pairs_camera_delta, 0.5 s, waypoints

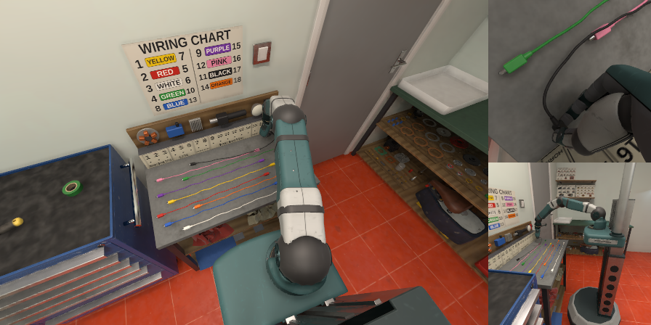R 156 -171 1105, 49 -2 87, -66 64 39, 0, tips 15 37 124, 16 58 125, 7 45 63. Base. Camera 828, 0 -60 -80

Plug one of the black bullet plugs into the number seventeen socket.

position x=-11 y=-12 z=+3 rotation rx=-3.4 ry=+0.9 rz=+2.5 thumb thumb_x=+1 thumb_y=+8 thumb_z=-3 index index_x=+1 index_y=-8 index_z=-3 middle middle_x=+0 middle_y=+0 middle_z=+0
